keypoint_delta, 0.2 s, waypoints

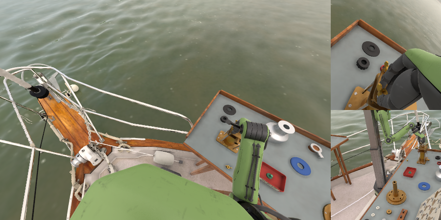R 388 578 245, 0 100 0, 69 0 73, 8, tips 15 34 124, 23 58 125, 6 56 125, -10 43 56. Base. Camera 772, 0 83 55, 100 0 0

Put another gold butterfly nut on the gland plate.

R500506500505500506493500494t501509498i499495499m500495498r500500500 B500500500
